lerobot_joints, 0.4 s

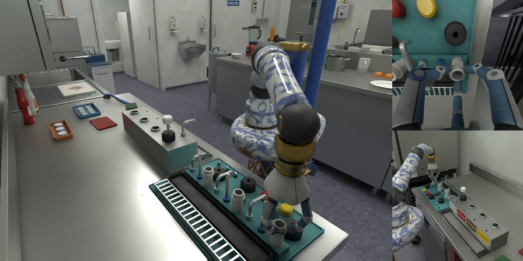R joints -26 56 20 55 -17 72 -6, 562 353 990, 0 1 -100, 65 76 1, 32, tips 0 -24 146, 21 12 145, -21 12 145. Torso joints 585. Base. Camera 993 511 1429, -64 -63 -43, -70 72 -1
{"j1.pos": -26.1, "j2.pos": 55.7, "j3.pos": 20.0, "j4.pos": 54.6, "j5.pos": -17.2, "j6.pos": 71.8, "j7.pos": -6.2, "grip.pos": 23, "thumb_x.pos": 0.0, "thumb_y.pos": -24.4, "thumb_z.pos": 145.8, "index_x.pos": 20.8, "index_y.pos": 12.3, "index_z.pos": 145.4, "middle_x.pos": -20.7, "middle_y.pos": 12.2, "middle_z.pos": 145.4, "t1.pos": 585.5, "forward.pos": 0.0, "left.pos": 0.0, "turn_left.pos": 0.0}

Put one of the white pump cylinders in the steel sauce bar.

{"j1.pos": -26.1, "j2.pos": 55.7, "j3.pos": 20.0, "j4.pos": 54.6, "j5.pos": -17.2, "j6.pos": 71.8, "j7.pos": -6.2, "grip.pos": 17, "thumb_x.pos": 0.0, "thumb_y.pos": -20.7, "thumb_z.pos": 146.5, "index_x.pos": 17.5, "index_y.pos": 10.6, "index_z.pos": 146.5, "middle_x.pos": -17.7, "middle_y.pos": 10.3, "middle_z.pos": 146.7, "t1.pos": 585.5, "forward.pos": 0.0, "left.pos": -0.1, "turn_left.pos": 0.0}
